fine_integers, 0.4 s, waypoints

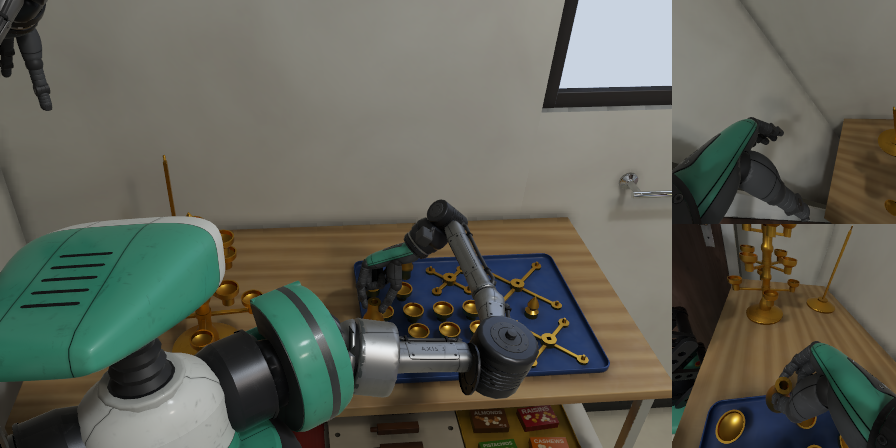R 267 -491 95, -27 36 -89, 81 58 -1, 8, tips 15 31 124, 16 64 125, 6 45 63, -10 42 56, -22 41 51. L 478 -4 586, 11 3 -99, -95 -28 -12, 96, tips 15 12 123, 21 -106 124, 4 -106 125, -13 -107 122, -28 -104 102. Base. Camera -484 89 967, 68 -44 -58, -54 -84 1
26749,-49064,9483,-12426,-24012,-2838,836,1473,3087,12372,1592,6383,12479,631,4462,6276,-1024,4178,5635,-2181,4141,5115,47768,-421,58622,-24413,18214,-1044,9600,1510,1200,12309,2108,-10568,12423,398,-10623,12529,-1253,-10688,12155,-2812,-10442,10219,0,0,0

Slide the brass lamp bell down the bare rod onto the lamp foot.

34221,-44856,15920,-13517,-23568,-3079,0,1709,4847,11866,1772,4721,11957,632,4465,6267,-1015,4323,5569,-2165,4205,5130,47738,-353,58700,-24384,18199,-1109,9600,1510,1199,12309,2108,-10568,12422,398,-10623,12529,-1253,-10688,12155,-2812,-10443,10219,-2,22,2
